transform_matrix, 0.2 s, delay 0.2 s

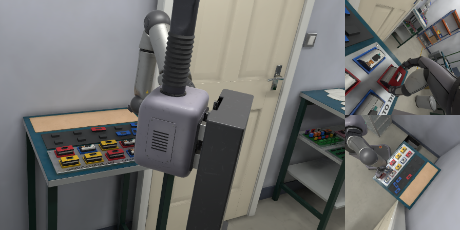R 180 -387 901, 0 1 -100, -71 -70 -1, 55, tips 13 6 104, 20 74 105, 6 74 105, -9 36 47. Base. Camera -163 882 1626, 21 -89 -41, -95 -28 13
matrix: 0.704 -0.711 0.002 0.180 -0.711 -0.704 0.008 -0.387 -0.004 -0.007 -1.000 0.901; gripper: 0.055; thumb: 0.013 0.006 0.104; index: 0.020 0.074 0.105; middle: 0.006 0.074 0.105; ring: -0.009 0.036 0.047
base: 0.000 0.000 0.000

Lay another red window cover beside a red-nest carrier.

matrix: 0.703 -0.711 -0.003 0.179 -0.711 -0.703 0.004 -0.389 -0.005 -0.001 -1.000 0.896; gripper: 0.040; thumb: 0.014 0.019 0.103; index: 0.020 0.067 0.105; middle: 0.005 0.067 0.104
